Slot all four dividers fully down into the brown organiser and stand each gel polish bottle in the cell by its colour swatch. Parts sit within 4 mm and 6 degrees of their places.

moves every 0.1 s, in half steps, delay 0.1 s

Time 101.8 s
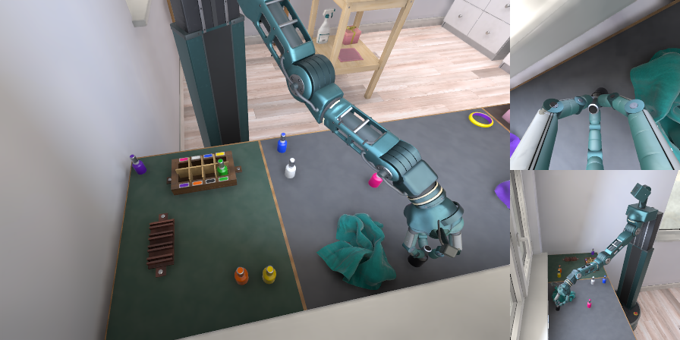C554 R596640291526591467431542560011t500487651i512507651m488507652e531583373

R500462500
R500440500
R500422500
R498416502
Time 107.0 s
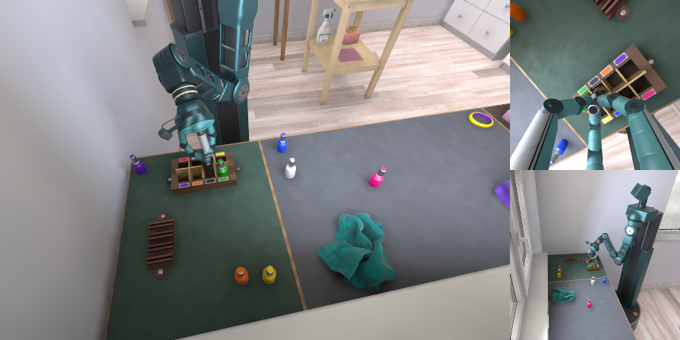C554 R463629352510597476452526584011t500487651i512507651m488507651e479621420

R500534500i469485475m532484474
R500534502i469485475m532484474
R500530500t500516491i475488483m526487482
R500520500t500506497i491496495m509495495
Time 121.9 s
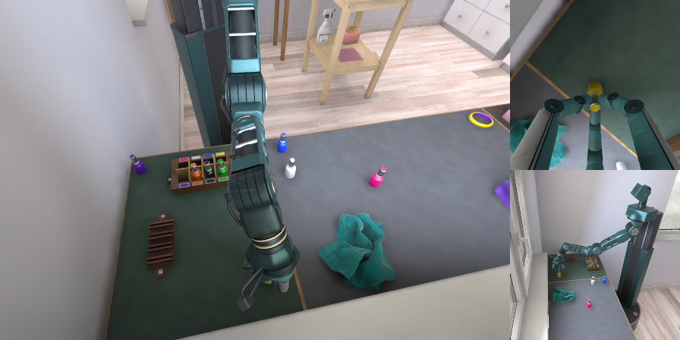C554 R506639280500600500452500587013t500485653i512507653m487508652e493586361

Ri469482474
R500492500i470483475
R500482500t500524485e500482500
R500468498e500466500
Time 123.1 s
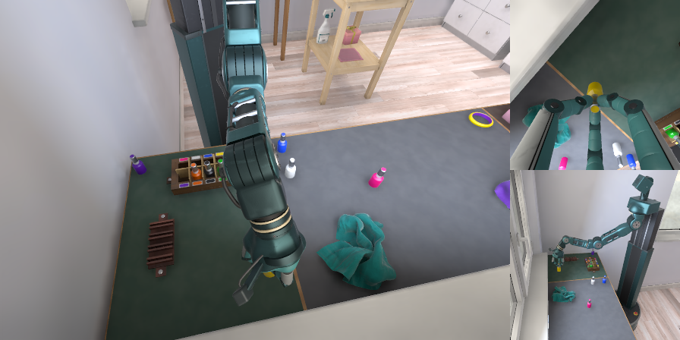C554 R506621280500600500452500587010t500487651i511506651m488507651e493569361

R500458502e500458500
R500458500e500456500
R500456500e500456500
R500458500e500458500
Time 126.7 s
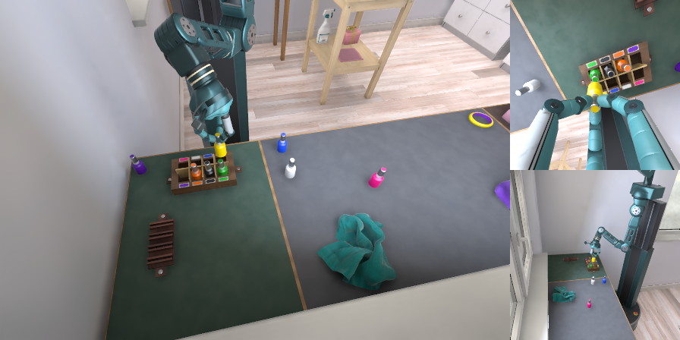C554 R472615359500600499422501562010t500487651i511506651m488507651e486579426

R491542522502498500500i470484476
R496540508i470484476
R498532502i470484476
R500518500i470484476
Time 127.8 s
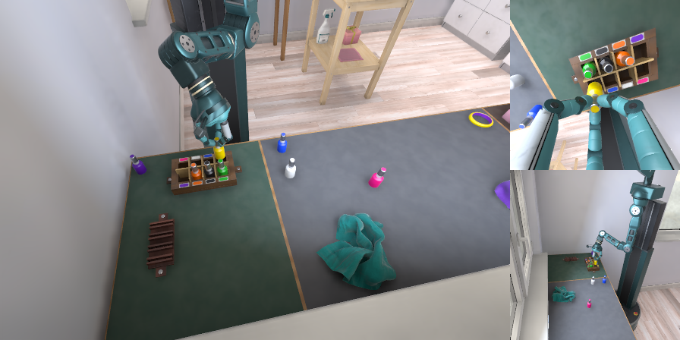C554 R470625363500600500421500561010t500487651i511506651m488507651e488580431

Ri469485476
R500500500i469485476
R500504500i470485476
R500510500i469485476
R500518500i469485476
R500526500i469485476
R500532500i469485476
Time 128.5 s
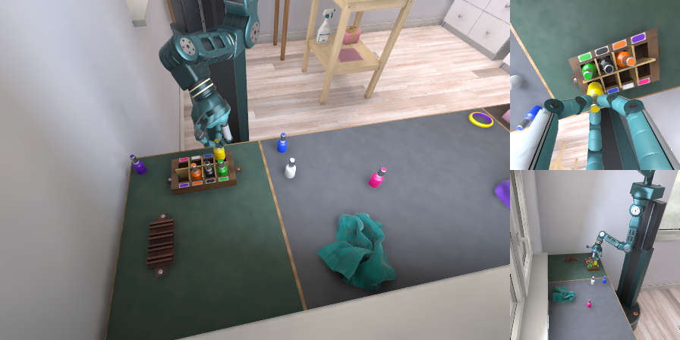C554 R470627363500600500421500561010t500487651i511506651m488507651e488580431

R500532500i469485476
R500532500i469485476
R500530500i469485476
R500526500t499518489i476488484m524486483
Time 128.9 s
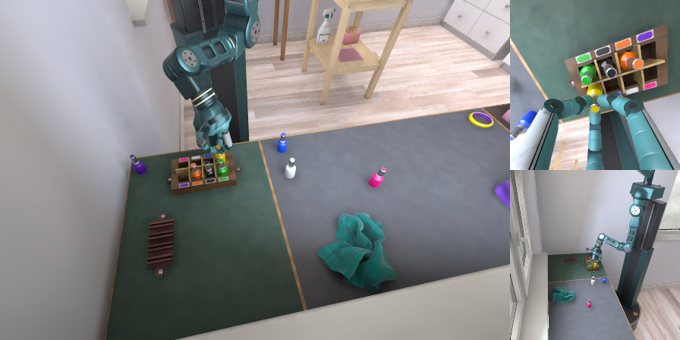C554 R470633363500600500421500561010t500487651i511506651m488507651e488580432

R500516500t500507497i491496496m509495496
R500508500t500499500i501500500m499500500
R500502500t500499500
R500502500t500498499i501501499m499501499
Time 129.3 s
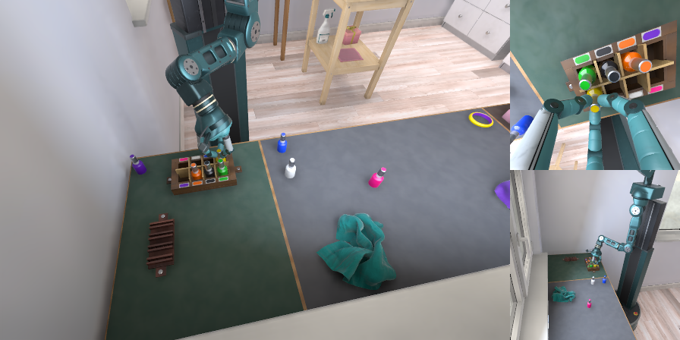C554 R470637363500600500421500561013t500485652i512507652m487508652e488580432

Rt500498499i501501499m499501499
Rt500497500i503502500m497502500
hold
Ri503502500
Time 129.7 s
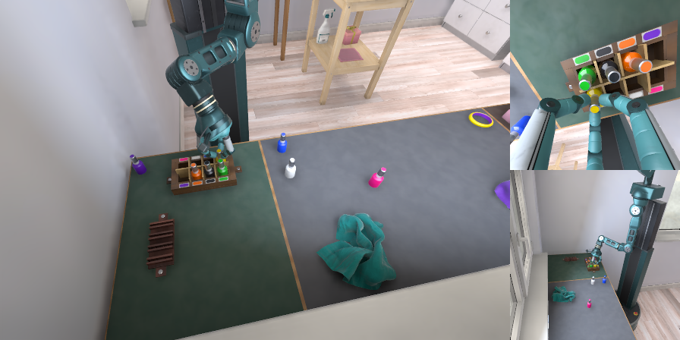C554 R470637363500600500421500561018t500483651i515508652m484509651e488580432

Rt500498500i502501500
R500494500t500498501
R502484500t500498501i501501501
R504466500500498500500m499501501
R506456502502496500500t500496501i504502501m496502501
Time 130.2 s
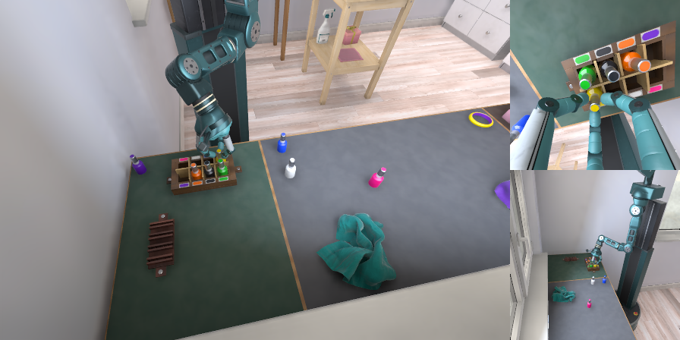C554 R470636363500600500421500561023t500480652i517510652m483510652e489580432

R516460507500492500500t500496500
R528476511500488500500
R545492518500480500500
R559500524500472500500
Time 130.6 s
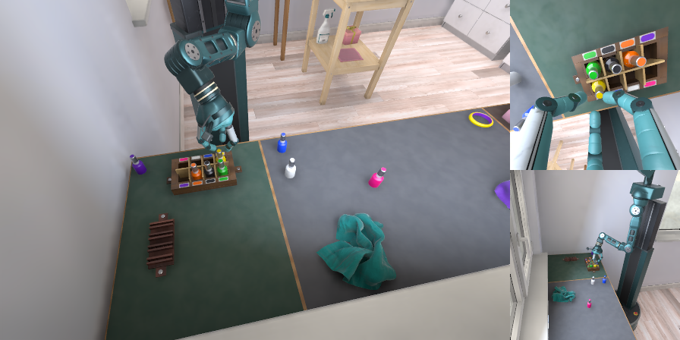C554 R474629364500600500417500556031t500476653i520512653m480512653e489580433

R571504529500466500500
R579506531500464500500
R581506531500462500500
R583506531500462498500
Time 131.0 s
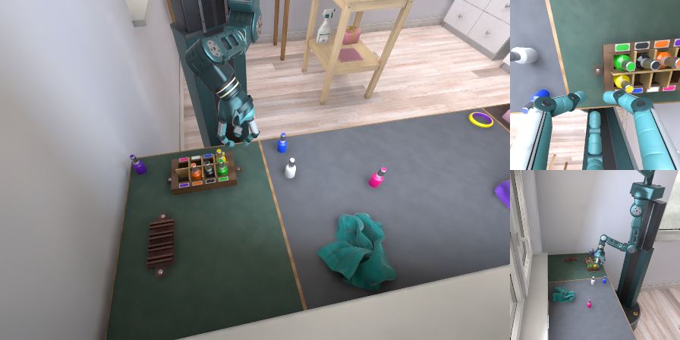C554 R487629370499600500407499537032t500476652i521512653m479512653e491579439

R583506531502462498500
R581506531500462498500
R579506531500464498500
R575504531500466498500
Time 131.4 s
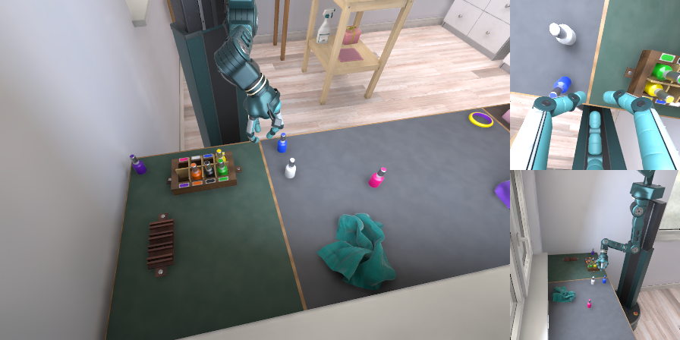C554 R504630376499600500401499510032t500476652i521512653m479512653e488579444

R563504524500470498500
R549504518500476498500
R534502511500484498500
R520500507500492500500
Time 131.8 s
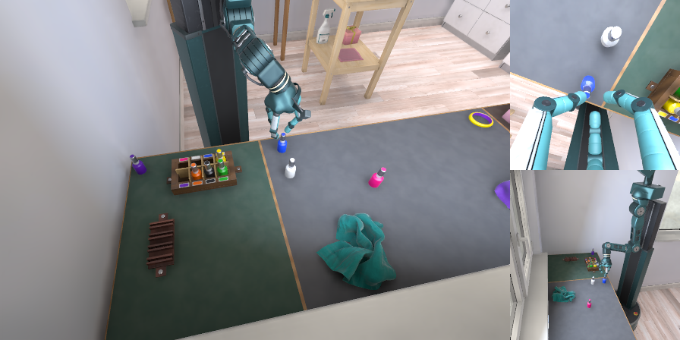C554 R517631382499600499401499489032t500476652i521512653m479512653e485579444

R508500504
hold
R500500500502500498500
hold
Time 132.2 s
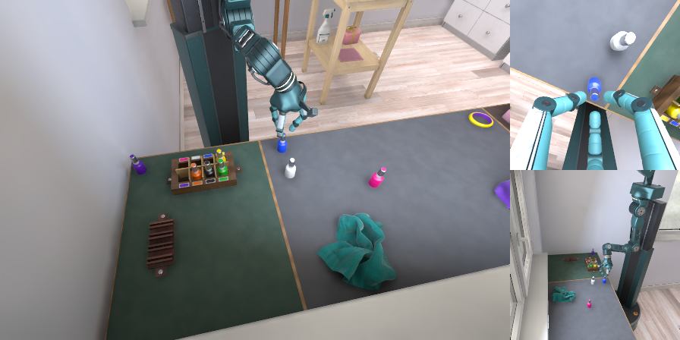C554 R520631383499600499401499485032t500476652i521512653m479512653e484579443

hold
hold
R500504500
R502508500
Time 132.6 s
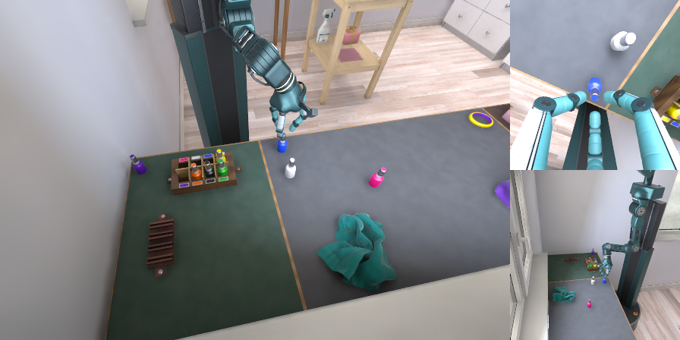C554 R520631382500600500401500485032t500476652i521512653m479512653e484579443

R502518500
R502526500t500503500i497498500m503498500
R500530500t500505500i495497500m505497500
R500528500t500505500
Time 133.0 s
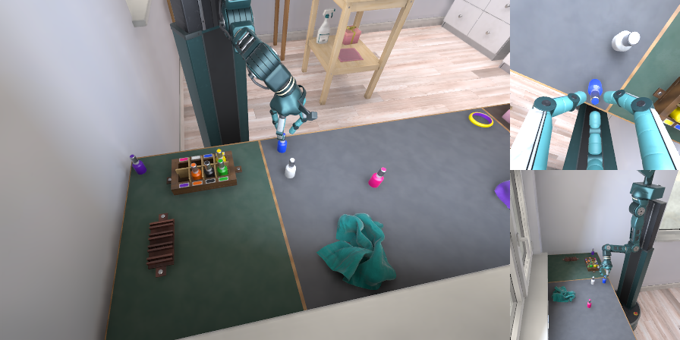C554 R520635382500600500401500485031t500476652i520512653m480512653e484579443

R498520500t500505500i495497500m505497500
R500510500t500505500i495497500m505497500
Rt500505500i495497500m505497500
Rt500505500i495497499m506497499
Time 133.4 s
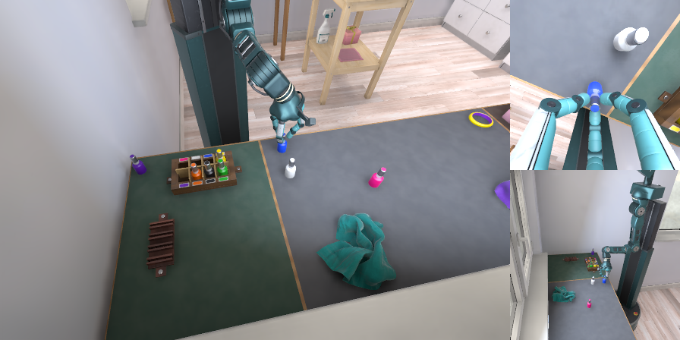C554 R520639382500600500401500485018t500483652i515508653m485508653e484579443

Rt500501500i498499499m502499499
Rt500510494i486492491m514492491
Rt500520488i474485481m526485481
Rt500527482i467481472m533481472
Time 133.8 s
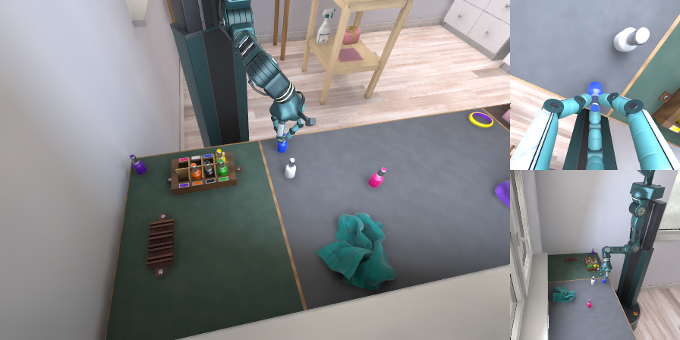C554 R520639382500600500401500485012t500486652i512507652m488507652e484579443

Rt500525484i468481474m532482474
R500494500
R500484500
R500462500
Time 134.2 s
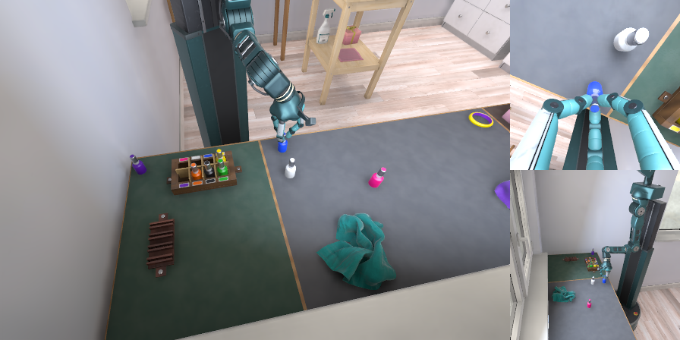C554 R520638382500600500401500485010t500486651i511507652m489507652e484579443

R500442500
R500424500
R498418500
R490430496500502500500
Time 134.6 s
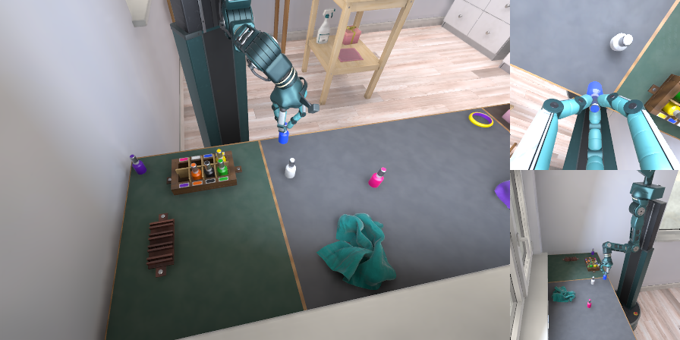C554 R520626383500600500401500485010t500486651i511507652m489507652e484579443

R480450491500506502500
R461472485500514502500
R441488480500522500500
R421498473500530500500
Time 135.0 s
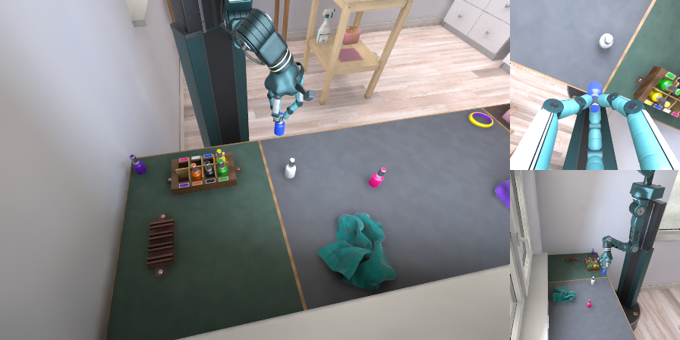C554 R515617380500600500400500492010t500486651i511507652m489507652e486579441

R405498467500534500500
R395498462500538502500
R391500460500540502500
R391500460500540502500
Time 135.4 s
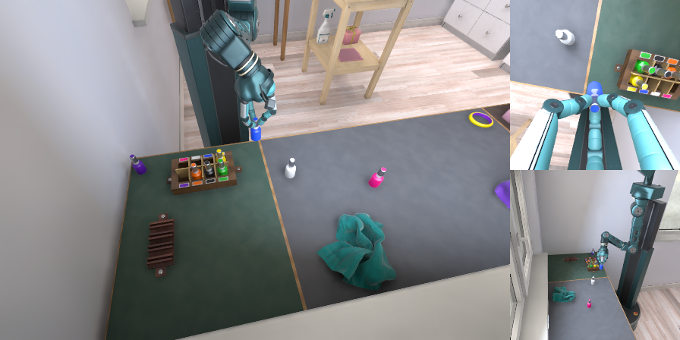C554 R495616374500600500401500516010t500486651i511507652m489507652e489579439

R389498462500540502500
R393498464500538502500
R401500464500536502500
R417504469500530502500
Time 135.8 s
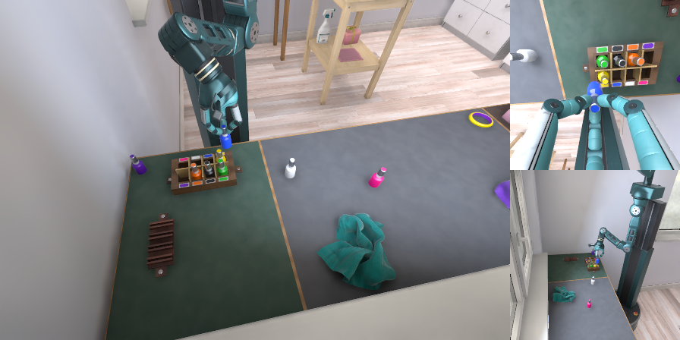C554 R473616366501600500410501543010t500487651i511507652m489507652e488580430

R437510476500522502500
R460522487500514502500
R478534491500508502500
R492538498
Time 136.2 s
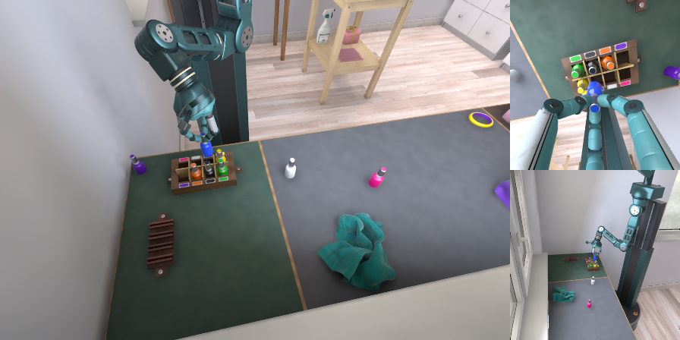C554 R462619362500600500417500555010t500487651i511507652m489507652e483579424

R498532500
R500518500
R500506500
hold
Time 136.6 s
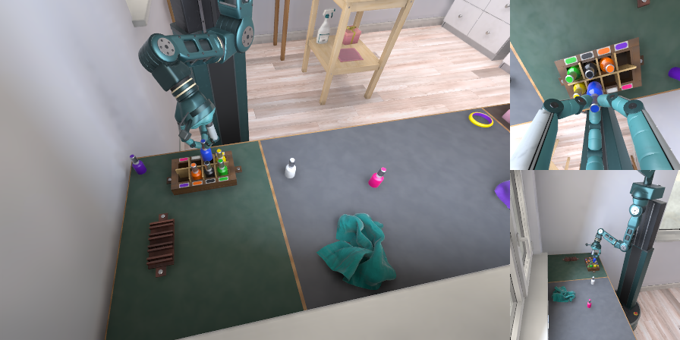C554 R461625362500600500417500556010t500487651i511507652m489507652e484579425

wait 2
R500500500
R500504500
R500510500
R500518500
R500526500
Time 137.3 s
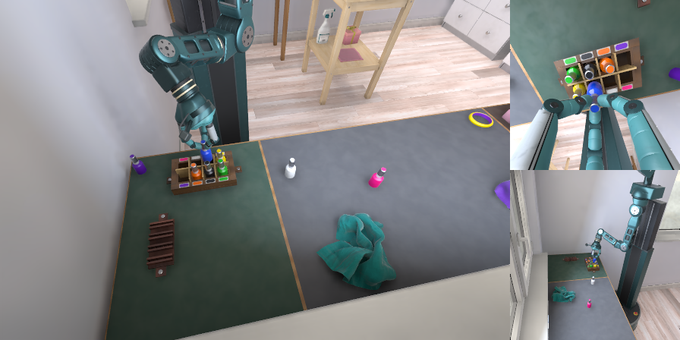C554 R461626362499600500417500556010t500487651i511507652m489507652e484579425

R500532500
R500534500
R500532500500502500500
R500530502
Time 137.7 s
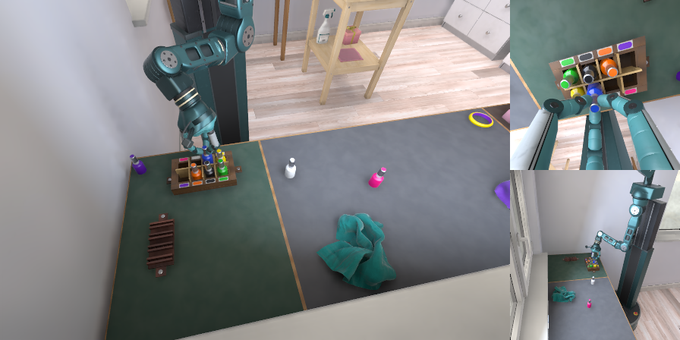C554 R461632362500600500417500556010t500487651i511507652m489507652e484579425

R500526502t500519489i475485482m525486482
R500518500t500507497i491495495m509495495
R500510500t500499500i501500500m499500500
Rt500499500
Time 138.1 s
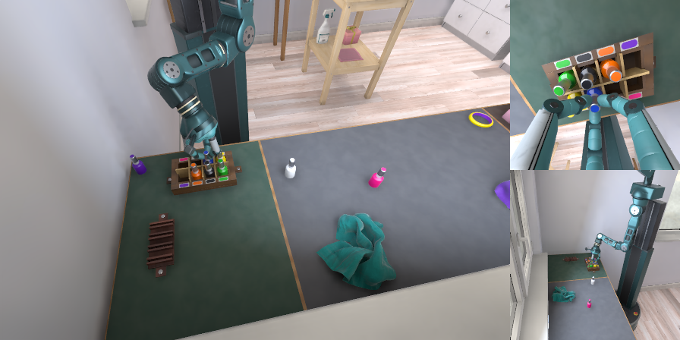C554 R461637362500600500417500556011t500486651i512507652m488507652e484579426

Rt500498500i501501500m499501500
Rt500498500i501501500m499501500
Rt500496499i503502499m497502499
hold
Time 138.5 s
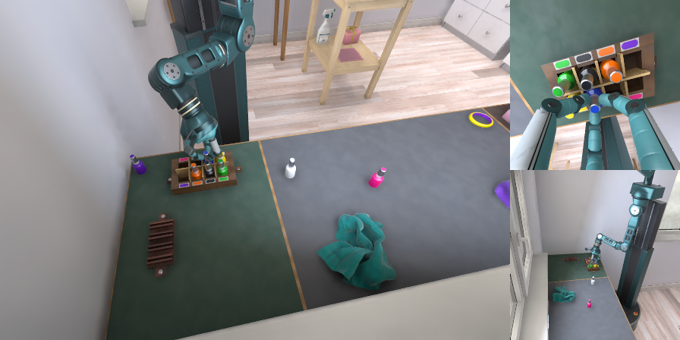C554 R461638362500600500417500556016t500483652i514508652m486508652e484579426

Rt500499500i503502500m497502500
R500498500t500499501
R500492500m498501501
R500484500
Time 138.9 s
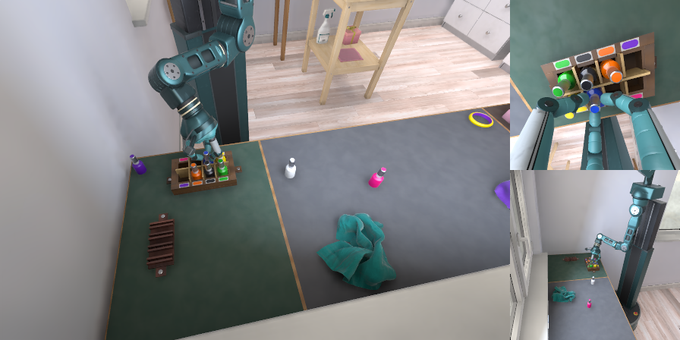C554 R461638362500600500417500556022t500481652i517510652m483510652e484579426

R498466500i501501500
R494454500500502500500t500497500i503502500m497502500
R482458499498506504500t500496500i504502500m496502500
R470474499496512506500
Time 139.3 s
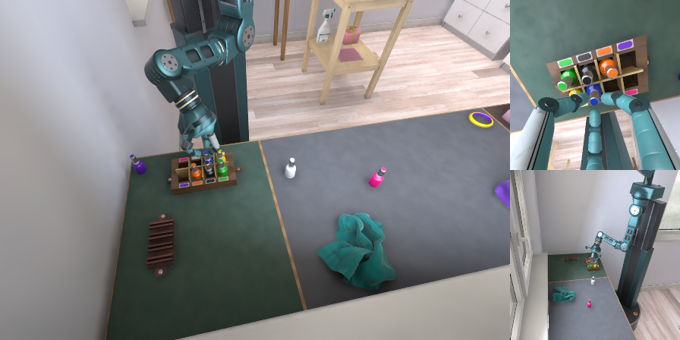C554 R460632362500600500418500557025t500480652i518510652m482510652e484579425

R452488500494518510500
R436496500493524514500
R424502499491528516500
R416502499489530518500
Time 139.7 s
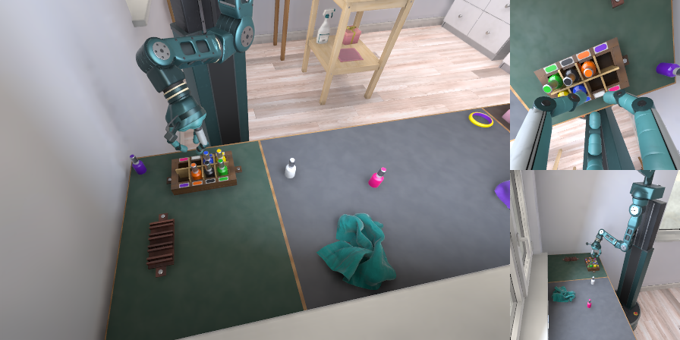C554 R451628362493600496425497566032t500476652i521512652m479512652e484579426

R412502499489532520500
R412502499489532520500
R412502499489532520500
R410502499489534520500
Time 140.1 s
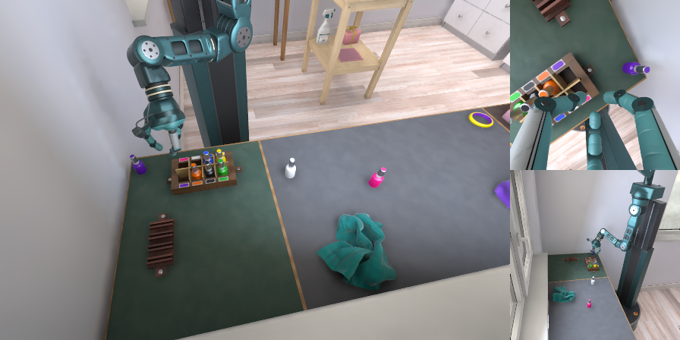C554 R433629361480598492442494581032t500476652i521512652m479512652e482579425

R414502499489532520500
R420502499489530518500
R432502498491526516500
R444500498494520512500
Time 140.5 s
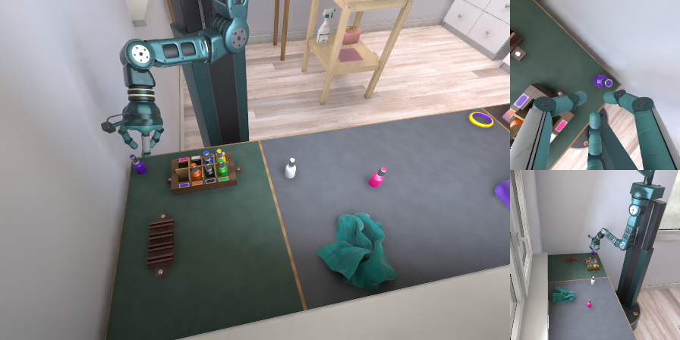C554 R415629361466594491462495593032t500476652i521512652m479512652e479579424

R462500499494514510500
R478500499496508506500
R492502502
R496500500500502502500
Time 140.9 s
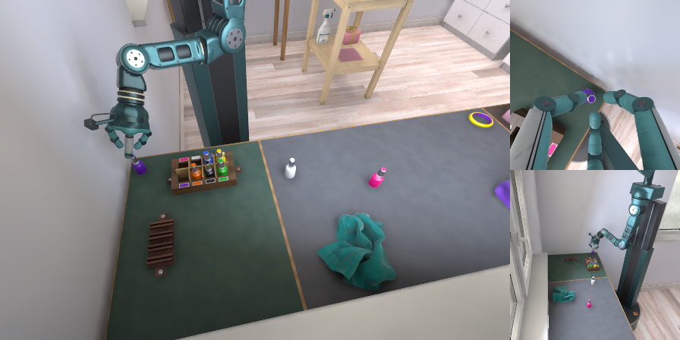C554 R406629361459591492473497596032t500476652i521512652m479512652e477579423

R500500500
R502500500500500500500
hold
hold
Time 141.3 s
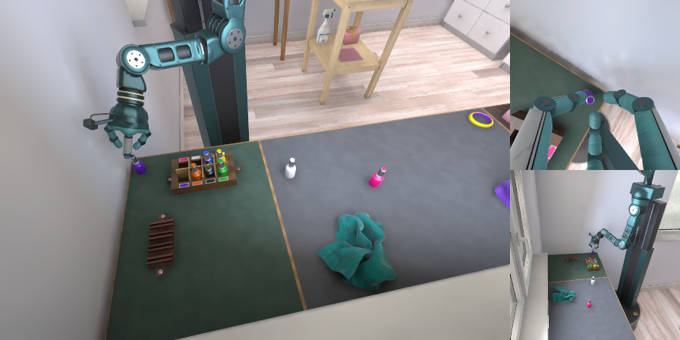C554 R406629361458590492474497597032t500476652i521512652m479512652e477579423

R500504500
R502508498
R502522498
R502534500t500502500i498499500m502499500
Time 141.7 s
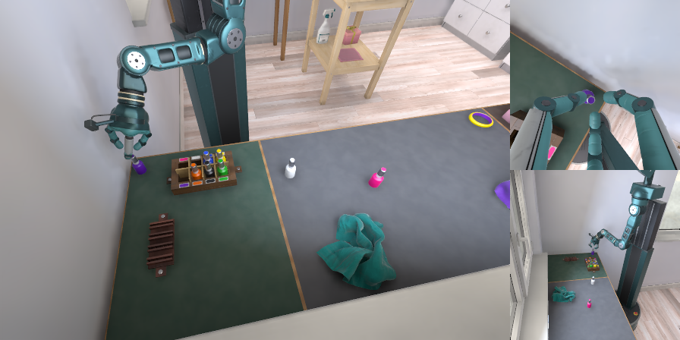C554 R406630361458590492474497597032t500476652i521512652m479512652e477579423

R500540500t500504500i496498500m504497500
R500538500
R500528500t500504500i496498500m504497500
R500516500t500504500i496498500m505497500
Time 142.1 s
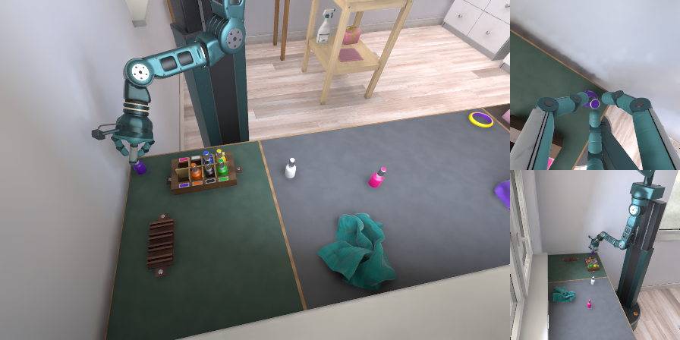C554 R406638361458590492474497597025t500480652i518510652m482510653e477579423

Rt500504500i496498500
Rt500504500i496498500m505497500
Rt500504500i496498500m505497500
Rt500501500i499499499m502499499
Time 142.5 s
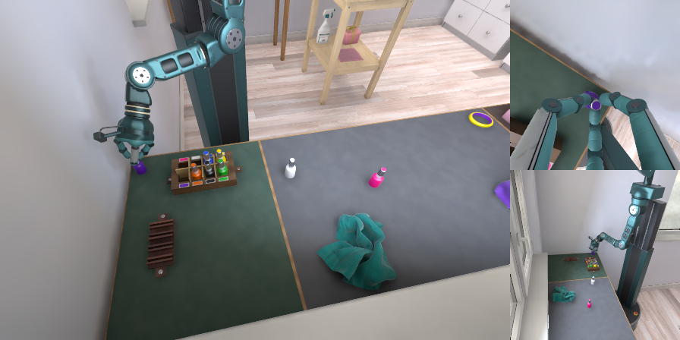C554 R406639360458590492474497597016t500484652i515508653m486508653e477578422

Rt500510495i486492492m514492492
Rt500520488i475485482m525486481
Rt500526483i468482474m532482473
R500494500i470483476m531482474
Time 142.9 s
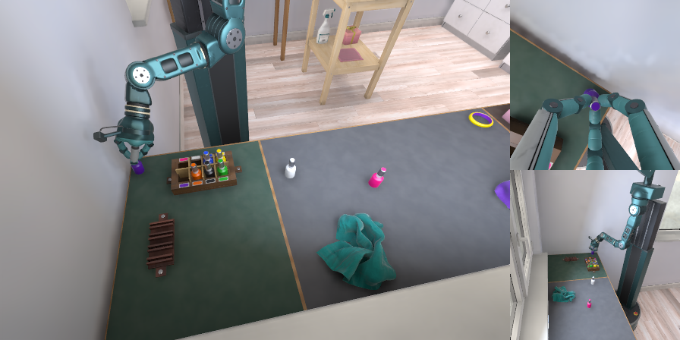C554 R406639360458590492474497597011t500485652i512507651m489507652e477578422

R500482500i471483477m530483475
R500460500i472483478
R502442500
R506434498500498500500
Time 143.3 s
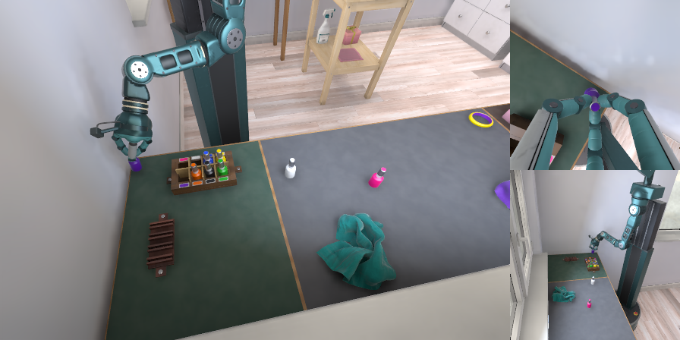C554 R406634361458590492474497597011t500486651i512507651m489506651e477579423

R514438497502498498500
R530458491502496496500
R549480484502492494500
R571496477502488490500
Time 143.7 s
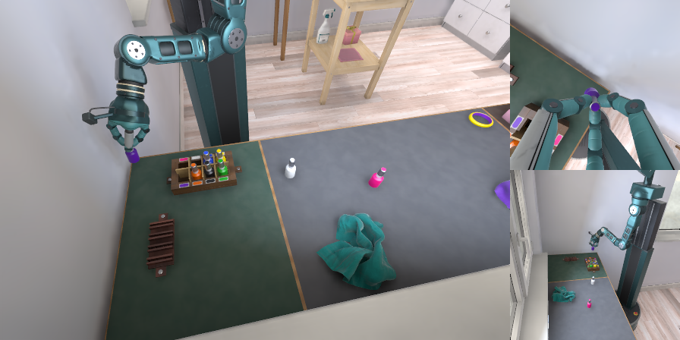C554 R410624359460591492472496596011t500486651i512507651m489506651e478579423

R589498471502486488500
R601500470504484488500
R601502470504484488500
R591504471502484488500
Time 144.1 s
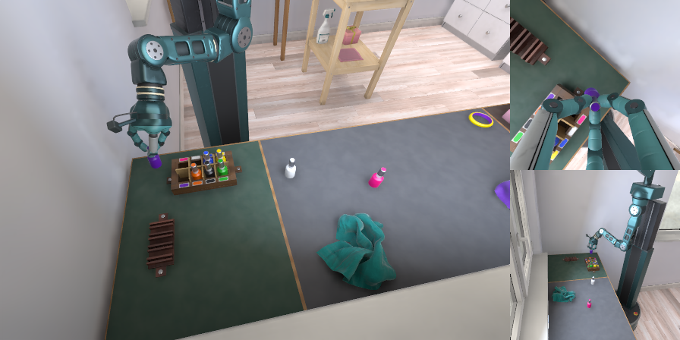C554 R429623353468594490462496592011t500486651i512507651m489506651e482579425

R575506477502486490500
R553506484502492492500
R532508491500496494500
R516506495
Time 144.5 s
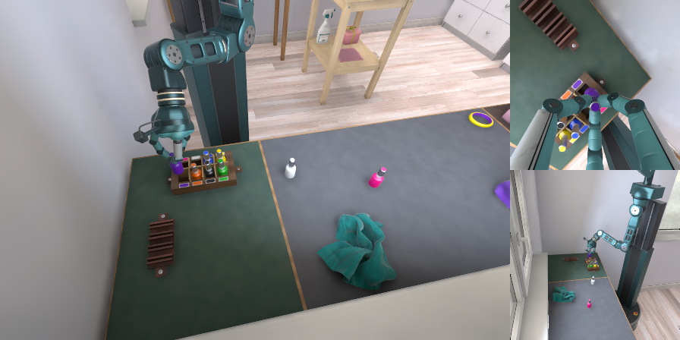C554 R443625349474596490455497589011t500486651i512507651m489506651e485579426

R506502498500498498500
Ri473483479m529482476
hold
hold
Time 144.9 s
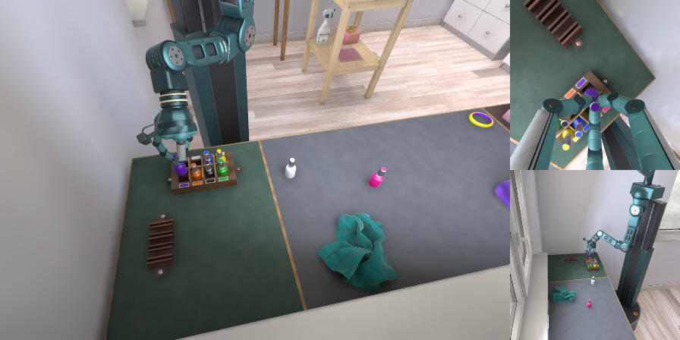C554 R444625349475596490454498589011t500486651i512507651m489506651e485579426

R500500500498500500500i473483479m529482476
R500502502496500498500i473483479m529482476
R500508502496500498500i473483479m529482476
R500514502496500498500i473483479m529482476
R500522502i473483479m529482476
